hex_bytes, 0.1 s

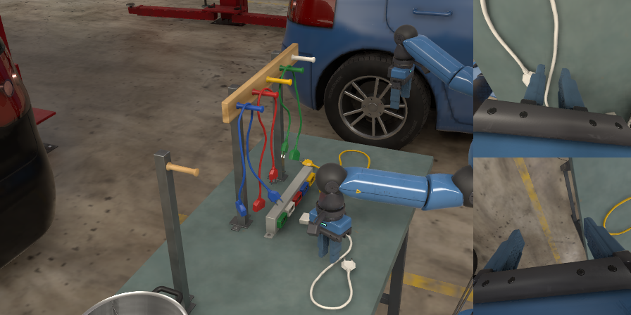R 514 821 1787, 0 100 0, -55 0 -83, 94. L 177 930 1116, 0 100 0, -70 0 71, 24. Base. Camera 980, -3 49 87, 100 6 0

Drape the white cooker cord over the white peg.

8008008008008008000007F480588A80080080FBE7800800800
